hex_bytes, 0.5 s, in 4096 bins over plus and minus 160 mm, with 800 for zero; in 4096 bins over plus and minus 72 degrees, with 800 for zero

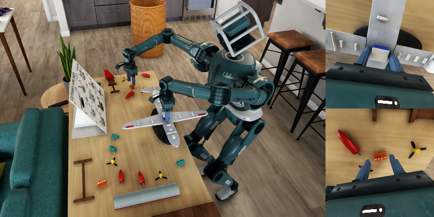R -207 1018 1518, 0 100 0, -55 0 83, 54. L 20 953 1096, -2 100 -1, -25 0 97, 52. Base. Camera 1069, 0 64 77, 100 -1 0

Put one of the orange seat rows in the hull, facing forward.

7F380A9318008007F282174864A5E480080080087A800800800
